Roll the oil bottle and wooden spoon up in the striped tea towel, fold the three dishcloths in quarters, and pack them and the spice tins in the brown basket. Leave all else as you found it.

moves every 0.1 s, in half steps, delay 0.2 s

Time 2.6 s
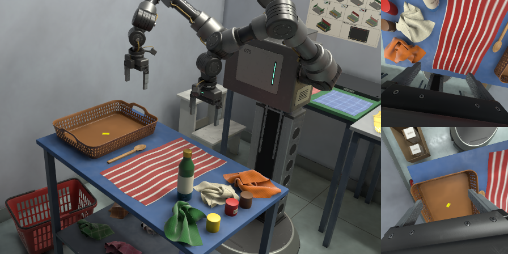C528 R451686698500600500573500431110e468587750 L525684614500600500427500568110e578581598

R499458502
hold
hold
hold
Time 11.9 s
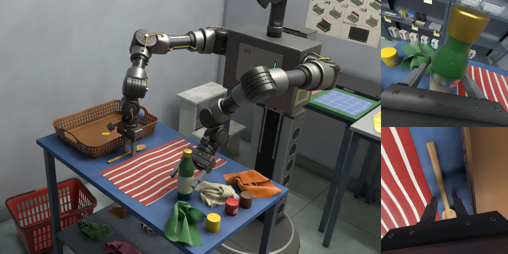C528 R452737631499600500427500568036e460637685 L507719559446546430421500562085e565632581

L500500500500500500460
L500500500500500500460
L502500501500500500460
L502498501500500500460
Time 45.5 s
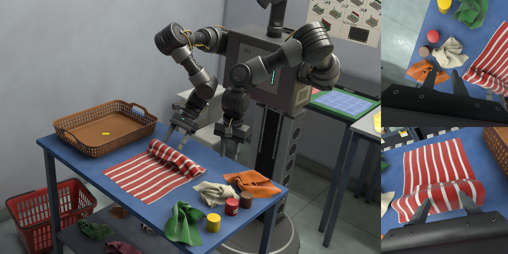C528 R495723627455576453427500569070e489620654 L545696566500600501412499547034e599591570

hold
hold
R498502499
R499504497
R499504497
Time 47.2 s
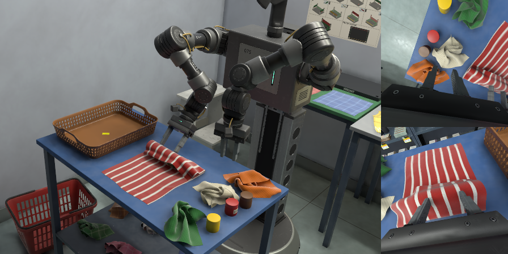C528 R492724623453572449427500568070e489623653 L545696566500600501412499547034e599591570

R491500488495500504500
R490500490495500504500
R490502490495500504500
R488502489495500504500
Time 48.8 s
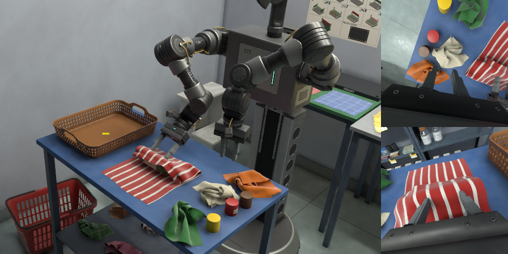C528 R483726614444559441427500568070e489631652 L545696566500600501412499547034e599591570

R490506490
R490506490
R491506491
R491506491
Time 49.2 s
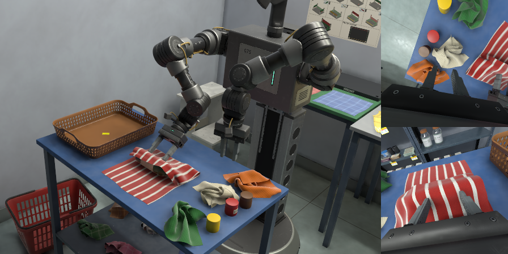C528 R481727611444557440427500568070e488632653 L545696566500600501412499547034e599591570

R490508490
R490506490
R490502490
R490500490
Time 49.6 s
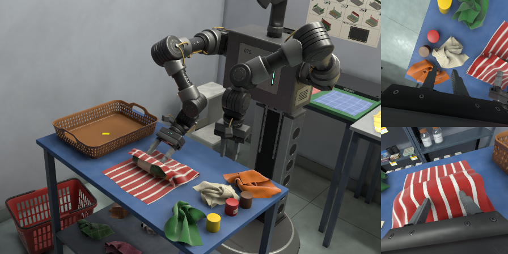C528 R479729609444557440427500568070e486632654 L546696566500600501412499547034e599591570

R491502491
R492504489
R491506488
R490504490
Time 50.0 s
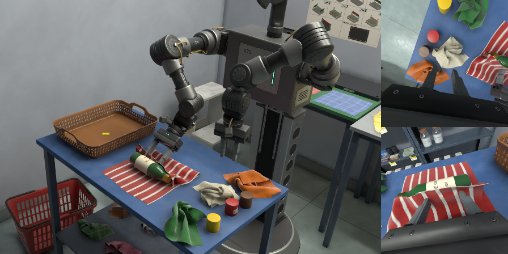C528 R476729607444557440427500568070e485632655 L545696566500600501412499547034e599591570

R490502490
R490502490
R490502490
R490504490
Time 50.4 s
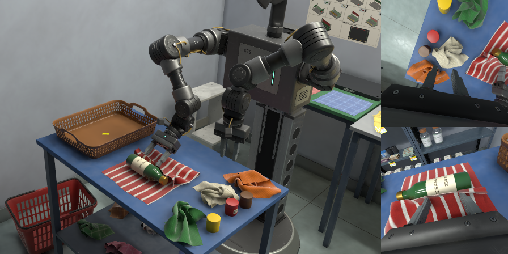C528 R474730604444557440427500568070e484632656 L545696566500600501412499547034e599591570

R491506491
R493506492
hold
hold
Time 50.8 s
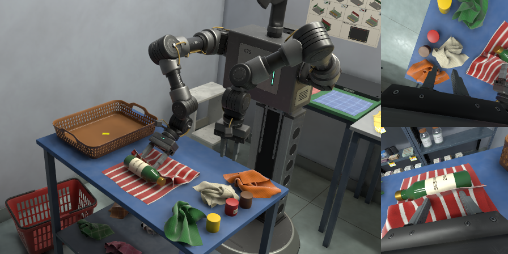C528 R472731602444557440427500568070e483632656 L545696566500600501412499547034e599591570

hold
hold
R503490504500500500460 L500500500500500500516
R505480507e488494509
R507476508e483494516
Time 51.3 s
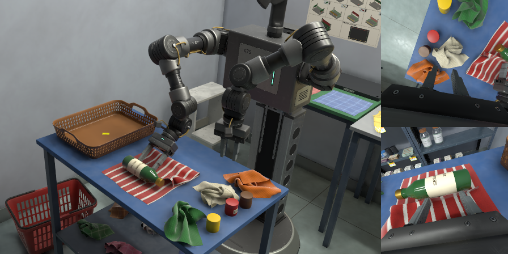C528 R472731602444557440427500568070e483632656 L545696566500600501412499547034e599591570

R505476507e484496512
R506476506e487496511
R506478506498502499500e486500513
R496484507499510490500e473504524
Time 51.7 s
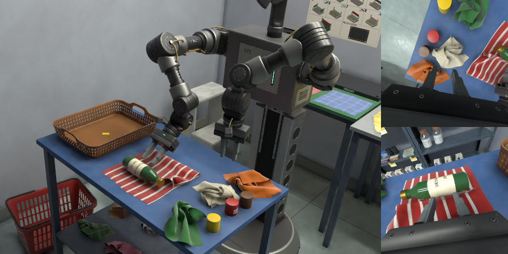C528 R473727603444557440427500568035e480631659 L545696566500600501412499547034e599591570

R486492509501518482500e462512536
R483496511502522476500e460512540
R483500511500522475500e463516539
R484496509499522477500e468516539
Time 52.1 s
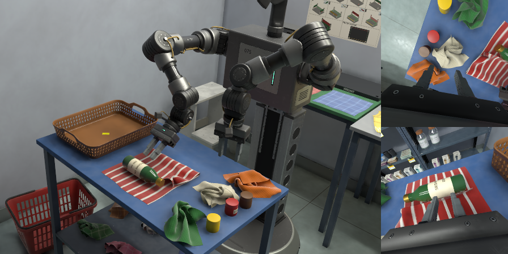C528 R473723605444561444432505573030e475631664 L546696566500600501412499547050e599591570

R483496511500524475500e472512531 L497500501
R483496511500524475500e481498522 L484508505500498500500
R485496510501522478500e488492518 L468516510500496500500
R484496509502522476500 L459520512498496499500
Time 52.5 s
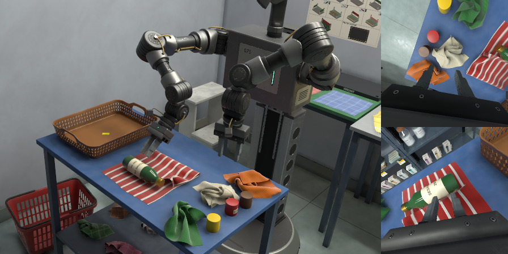C528 R469723607447571453448516584030e468634672 L545696566500600501412499547050e599591570

R484498509500522475500 L458520511498496499500
R485496510499522477500 L459520512500494500500
R487496511500522475500 L459520512
R486496509502522476500 L460520510499496502500
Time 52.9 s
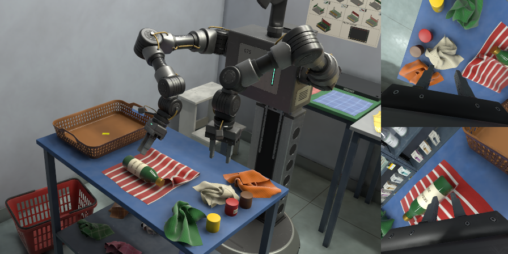C528 R465722609454580462466524591030e465633676 L537700569500600500411500545050e591595572

R486496509502522476500 L460520510499496502500
R486494509500524475500 L459520512500494500500
R485494510499524477500 L459520512500494500500
R486496509499522477500 L459520512499496502500
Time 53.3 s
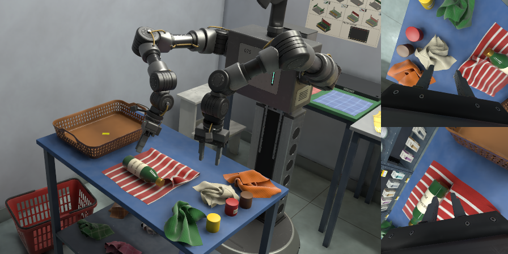C528 R462721611464588469487528595030e462633681 L528704571500600500409500542050e583600575

R487496507502522476500 L459520512499496502500
R491500504504524480500 L459518512500496500500
R494504503506526485500 L459520512500496500500
R496506503508526486500e512494477 L459520510499496502500
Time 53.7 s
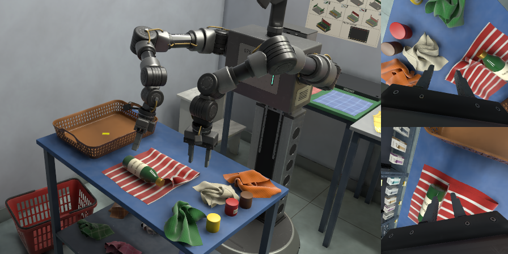C528 R459720613475593475509528595030e460633685 L519709574500600500408500538050e575606579

R495506502508526486500 L460522510500496500500
R495506502508528486500 L459520512500494500500
R496508503509526487500 L459520512
R495506502507526488500 L459520512499496502500
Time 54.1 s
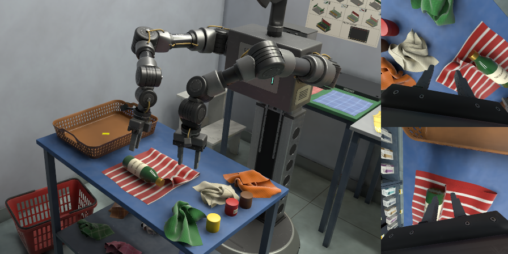C528 R458721613482597483530521593030e462633681 L511713576500600500406500535050e567612584

R496506503507526488500 L460522510499496502500
R496506503508528486500e518496475 L469526511
R496506500509526487500 L477530508
R496504500509526487500 L486534506
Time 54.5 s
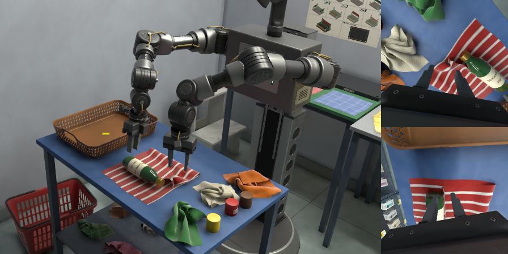C528 R457723614489599492550512586030e464635677 L502718579500600500405500532050e560620590

R497502501507526488500 L486532506
R497502501504516493500 L491520504
L496506503
R502500501
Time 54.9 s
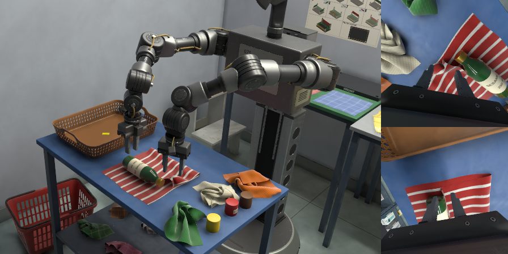C528 R456724614499600499567502574030e468636672 L498725580500600500405500532050e557628594

hold
hold
hold
R498500499
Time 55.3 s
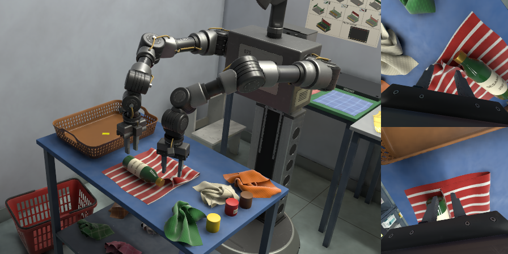C528 R456724614500600500569500573030e468636671 L497725580500600500405500532050e556629594

hold
L500500500
hold
hold
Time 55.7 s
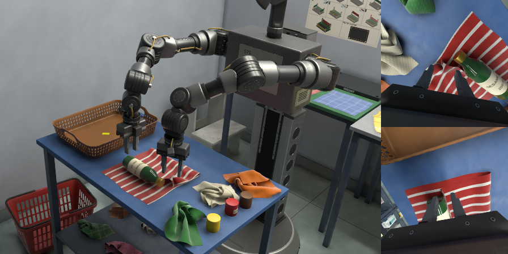C528 R456724614500600500569500573030e468636671 L497725580500600500405500532050e556629594

hold
R500510500 L502508501
R500518500 L502516501
R498522499 L500520500
R498522499 L500520500501498498500
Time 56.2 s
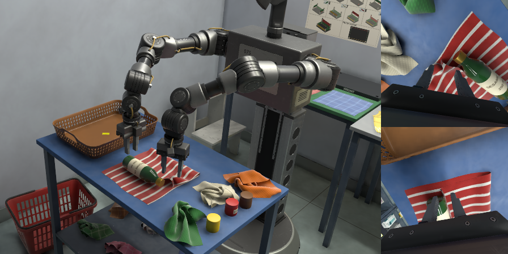C528 R456725614500600500569500573030e468637671 L497726581500600500405500532050e556629594

R500524500 L500520500
R500522500 L500520500
R498520499 L502520501
R499522497501500498500 L502520501
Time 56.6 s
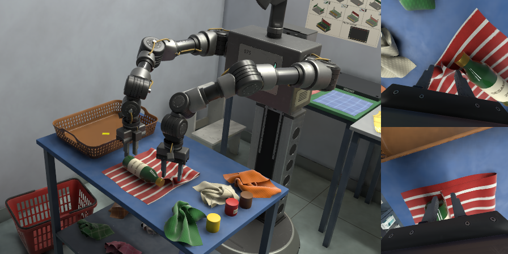C528 R456730614500600500569500573030e469640670 L497731580500600500405500531050e555633595

R501524498 L500518500
R500522500 L500518500
L500512500
R500504500
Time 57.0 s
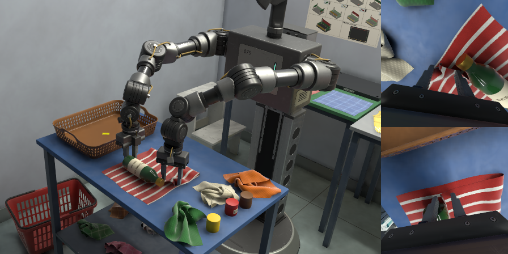C528 R456735614501600500569499573030e470644669 L497735580500600500405500531050e555636595

hold
hold
hold
hold
hold
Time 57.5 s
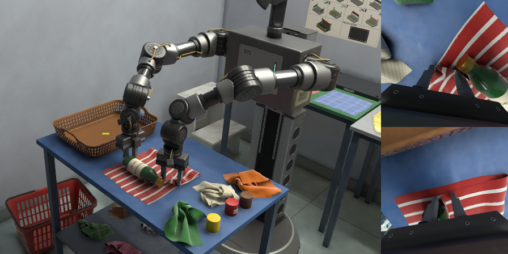C528 R455737614500600500569500573030e470645668 L497736580500600500405500531050e555638596

R502498501
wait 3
R500500500500500500470 L502500501500500500490
L502500501500500500490
L500500500500500500490
L500500500500500500490
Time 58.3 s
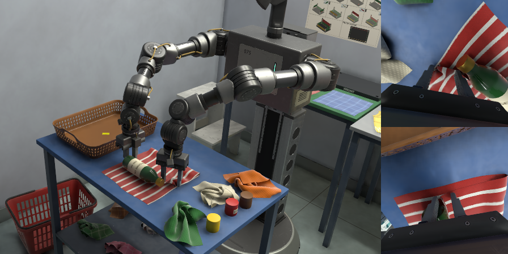C528 R455736614500600500569500573030e470645669 L497736580500600500405500531050e555638596

L500500500500500500490
L500500500500500500490
L500500500500500500490
L500500500500500500490
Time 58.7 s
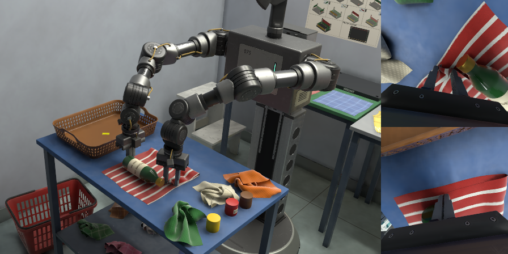C528 R455736614500600500569500573002e470645669 L497736580500600500405500531030e555638596

L500498500500500500490
L502500501500500500491
L502500501498500499494
hold
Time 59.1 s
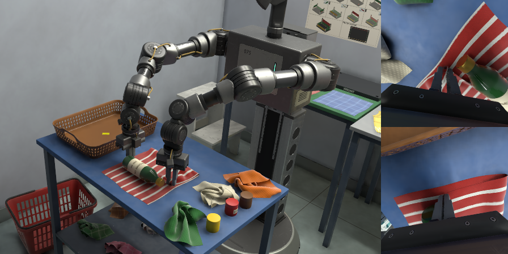C528 R455736614500600500569500573002e470645669 L497736580500600500405500531011e555638596

L500500500500500500500
L501500498
hold
L501500498500500500490
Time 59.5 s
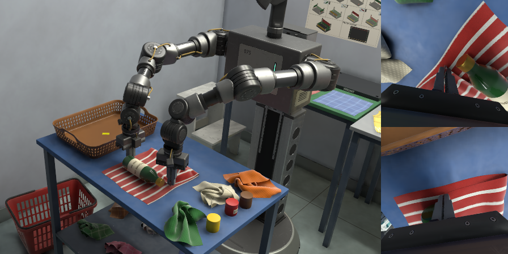C528 R456736614501600500569500573002e470645669 L497736581500600500405501531005e555638596

hold
hold
hold
hold
R506478506e493478510 L506480506
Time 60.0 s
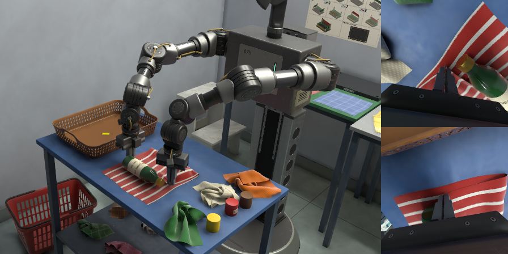C528 R456736614501600500569500573002e470645669 L497736581500600500405500531004e555638596

R515458510499500502500e484460521 L509460512
R519446515 L512448516
R519446515 L513448518
R521458520e484462525 L520458522500502500500
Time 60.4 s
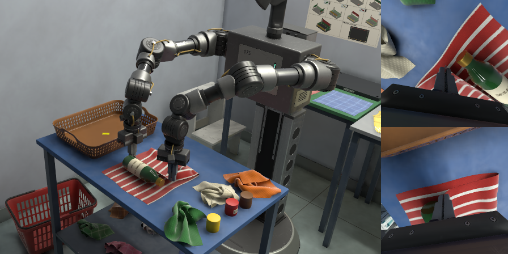C528 R457731615500600500569500573002e468641671 L498731582500600500405500531004e556633594

R525464525e486458526 L524464527
R530468530e485466528 L528468529
R529468531e488464527 L529468531
R530468530e491460525 L529468531
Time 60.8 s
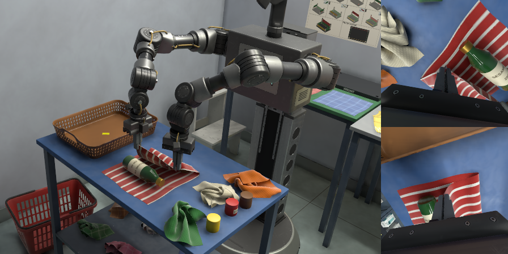C528 R462722620499600500569501573002e465632676 L503722587500600500405500531004e559622592

R530468530e491466525 L529468531
R528468529 L528468529
R527470530 L528470529
R532480533e495474522 L527478530
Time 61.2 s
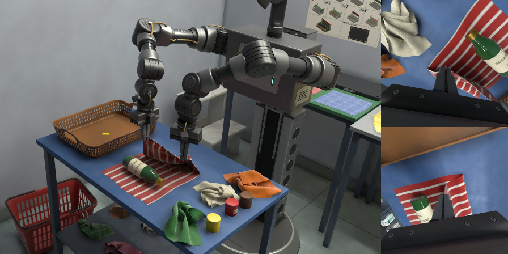C528 R468715626499600499569501573002e462625682 L509715594500600500405500531004e563613589

R535488537e498468521 L529488531
R536494538e496478520 L530494532
R535494537 L531494530
R534494539 L530494532
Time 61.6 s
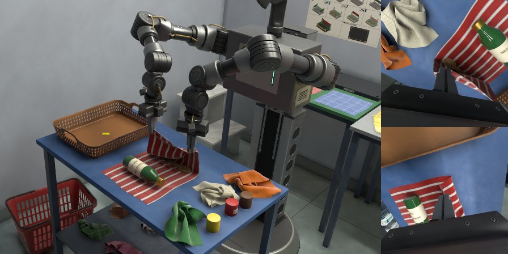C528 R475711633499600499569501573002e461619688 L515711600500600500405500531004e567607588

R536494540 L530494532
R536494538 L530494532
R536496538 L530496532
R535506537 L530506532
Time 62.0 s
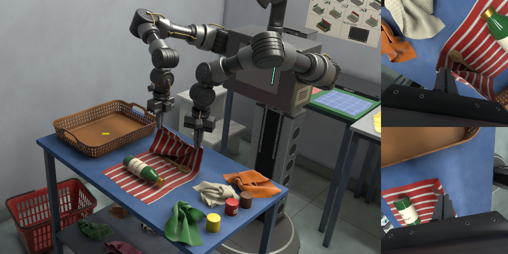C528 R483710642500600499569501573002e459617692 L521710607500600500405500531004e569604587

R532518533 L530518532
R530524532 L530524532
R530524532e499510497 L532524533
R532522533 L532522533
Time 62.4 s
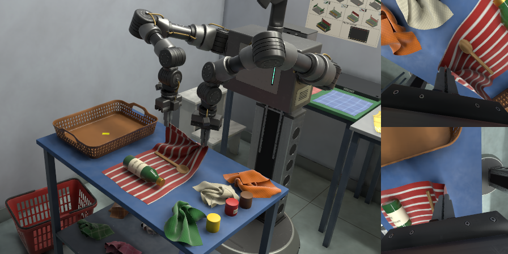C528 R490712649500600500569500573002e458618695 L528712614500600500405500531004e570604587

R534522534 L534522534
R534522534 L532522533
R530524532 L532524533
R526528528 L526528528
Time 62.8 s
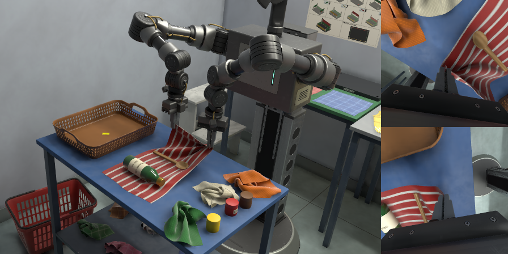C528 R497717657500600500569500573002e457621694 L535717621500600500405500531004e568607587

R522532523 L522532523
R519534519 L521534520
R519536519 L519534519
R518534521 L519534519
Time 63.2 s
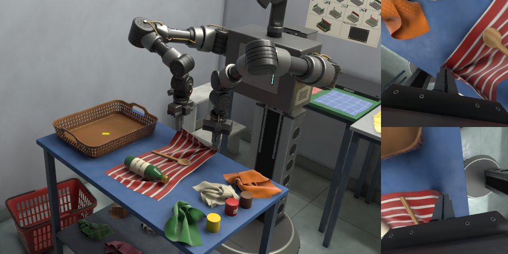C528 R503724662500600500569500573002e457626692 L540724627500600500405500531004e565611588

R518534521 L519534519e486540506
R517538516 L517536518e488552496
R512538511 L513538514e490552497
R506524506 L508526506e494532499
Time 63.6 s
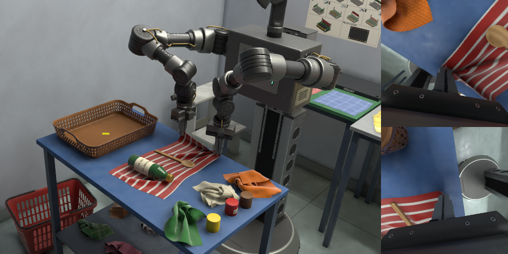C528 R506731667500600500569500573002e457634690 L544731631500600500405500531004e562619589

R501508503
hold
R502500501
hold
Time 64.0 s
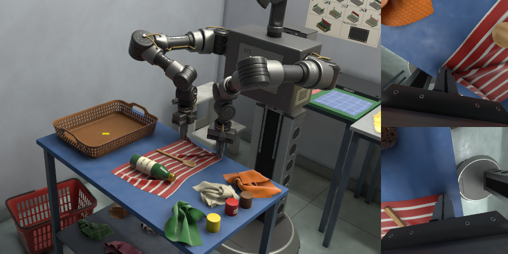C528 R507736668500600500569500573002e458639688 L545736632500600500405500531004e560625589

hold
R500500500500500500532 L500500500500500500530
hold
R502498501 L500498500
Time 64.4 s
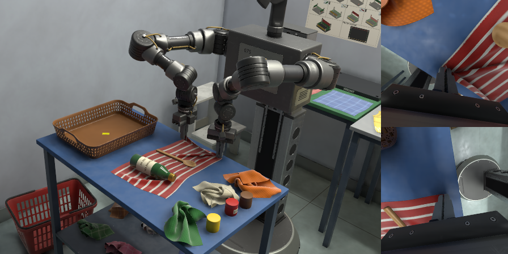C528 R508736668500600500569500573002e458639688 L545735632500600500405500531004e560625589

hold
R500498500 L500498500
hold
hold
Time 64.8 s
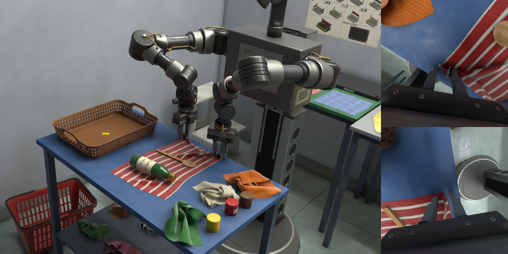C528 R508735668500600500569500573034e458639688 L545735632500600500405500531034e560625589

hold
R500498500 L500498500
R500486500 L501486498
R500470500 L504470497
R502460501e505458498 L506460497
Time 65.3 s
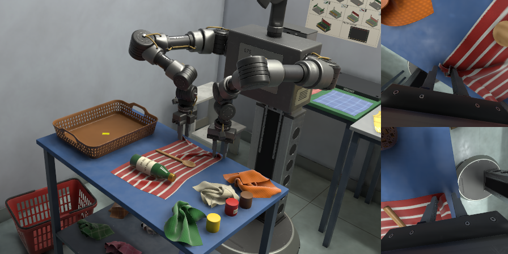C528 R507735668500600500569500573034e458639689 L545735632500600500405500531034e560625589

R502456501e504452502 L506456497
R488460493 L507460479500492500500
R465468486 L510466451500478500500
R450476480 L511472433500470500500
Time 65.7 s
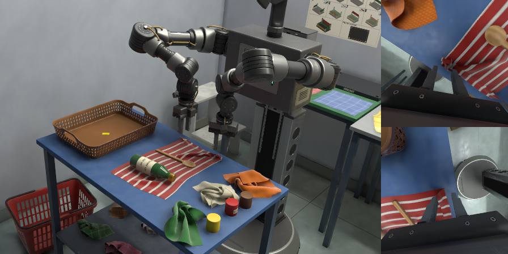C528 R507726668500600500568500573034e458631689 L546726631500600500405500531034e563618588

R447478476 L514474428501468498500
R449478477 L514474428500468500500
R450476480 L514472428500466500500
R449476481 L515472431500468500500
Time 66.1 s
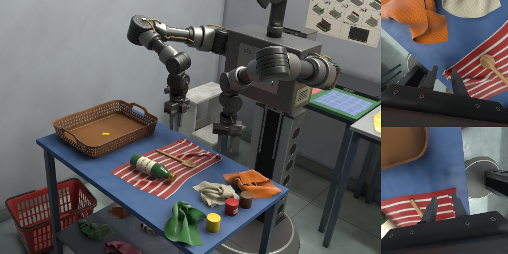C528 R497721663500600500569500573034e455625697 L549720617500600500400500509034e573613578

R447476481 L513472430498468499500
R448478479e499480518 L513472430498468499500e555476470
R447476476 L513472430500468500500e558476472
R461482484 L510480448500476500500
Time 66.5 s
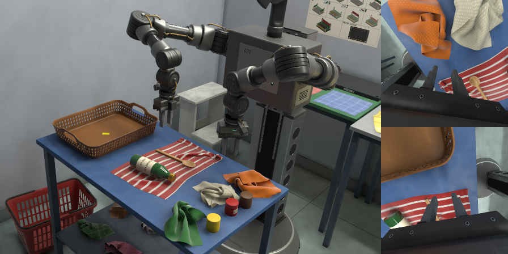C528 R486716659500600500569500573034e454622704 L552714602500600500401500485034e586608568

L506490476
hold
L499500502500500500500
R500500500
